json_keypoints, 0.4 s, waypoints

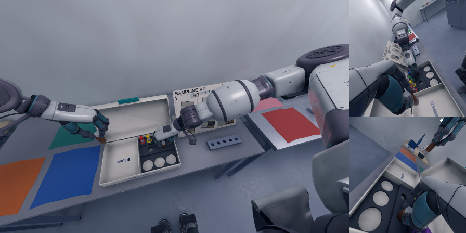R 445 -32 73, 10 7 -99, 17 98 8, 11, tips 22 41 153, 30 73 154, 5 72 155. L 442 223 276, 0 0 -100, -18 98 0, 11, tips 22 -41 153, 30 -71 154, 6 -73 154. Base. Head -14 50. Camera 131 -19 673, 62 -15 -77, -24 -97 0
{"right": {"points": [432.9, -40.5, 192.5, 442.8, -47.6, 72.1, 448.0, -17.1, 74.7], "thumb": [21.6, 41.0, 153.1], "index": [30.4, 73.4, 154.4], "middle": [5.4, 71.6, 154.6]}, "left": {"points": [441.8, 222.8, 395.7, 438.9, 237.6, 275.7, 444.4, 207.6, 275.7], "thumb": [21.7, -41.2, 152.5], "index": [30.0, -71.4, 154.0], "middle": [6.2, -72.8, 153.8]}, "base": [0.0, 0.0, 0.000], "head": [-0.244, 0.873]}

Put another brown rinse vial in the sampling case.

{"right": {"points": [433.2, -40.6, 183.9, 444.2, -42.3, 64.0, 447.5, -22.6, 65.7], "thumb": [22.6, 55.9, 148.8], "index": [29.7, 63.8, 151.2], "middle": [6.1, 63.9, 150.9]}, "left": {"points": [441.8, 222.8, 395.7, 439.8, 232.4, 275.7, 443.4, 212.8, 275.7], "thumb": [23.3, -55.1, 148.3], "index": [29.4, -61.7, 150.4], "middle": [6.6, -67.1, 151.2]}, "base": [0.1, 0.0, 0.000], "head": [-0.245, 0.873]}
